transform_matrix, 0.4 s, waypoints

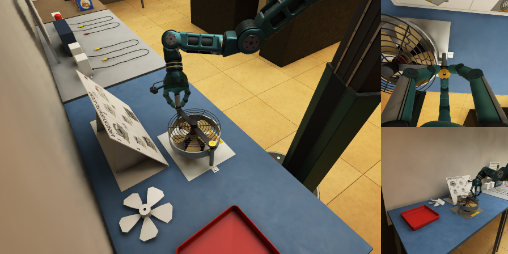R 583 36 133, 1 -1 -100, 6 -100 1, 19, tips 0 -19 152, 15 9 152, -16 9 152. Base. Camera 546 717 717, -1 -69 -72, -100 5 -4
matrix: 0.998 0.060 0.006 0.583 0.060 -0.998 -0.005 0.036 0.005 0.006 -1.000 0.133; gripper: 0.019; thumb: 0.000 -0.019 0.152; index: 0.015 0.009 0.152; middle: -0.016 0.009 0.152
base: 0.000 0.000 0.000

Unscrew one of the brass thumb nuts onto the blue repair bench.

matrix: 0.983 0.183 0.003 0.583 0.183 -0.983 -0.002 0.036 0.002 0.003 -1.000 0.134; gripper: 0.022; thumb: 0.000 -0.021 0.152; index: 0.016 0.010 0.153; middle: -0.017 0.009 0.152
